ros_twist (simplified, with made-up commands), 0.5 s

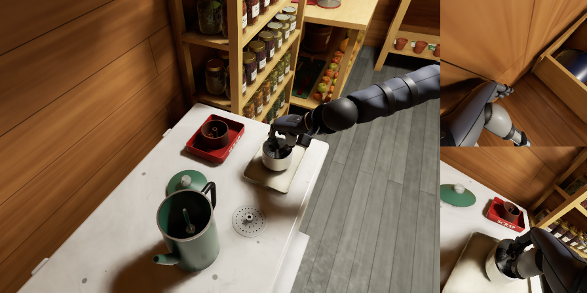R 460 -345 69, 12 2 -99, 95 -29 11, 5, tips 14 35 124, 25 56 126, 6 55 125, -9 40 61, -21 39 54. L 456 344 410, 76 -63 12, -59 -76 -26, 96, tips 15 12 123, 21 -106 124, 4 -106 125, -13 -107 122, -28 -104 102. Camera 335 173 649, 36 -58 -74, -88 -47 -6

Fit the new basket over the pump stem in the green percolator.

right_twist: {linear: {x: 0.017, y: 0.062, z: 0.213}, angular: {x: 0.00, y: 0.01, z: 0.17}}
right_gripper: {position: 0.000}
right_thumb: {thumb_x: 0.003, thumb_y: 0.007, thumb_z: -0.002}
right_index: {index_x: -0.001, index_y: -0.003, index_z: -0.002}
right_middle: {middle_x: 0.000, middle_y: -0.002, middle_z: -0.001}
right_ring: {ring_x: -0.002, ring_y: 0.002, ring_z: -0.004}
right_little: {little_x: -0.002, little_y: 0.002, little_z: -0.005}
left_twist: {linear: {x: 0.000, y: 0.000, z: 0.000}, angular: {x: 0.00, y: 0.00, z: 0.00}}
left_gripper: {position: 0.096}
left_thumb: {thumb_x: 0.000, thumb_y: 0.000, thumb_z: 0.000}
left_index: {index_x: 0.000, index_y: 0.000, index_z: 0.000}
left_middle: {middle_x: 0.000, middle_y: 0.000, middle_z: 0.000}
left_ring: {ring_x: 0.000, ring_y: 0.000, ring_z: 0.000}
left_little: {little_x: 0.000, little_y: 0.000, little_z: 0.000}
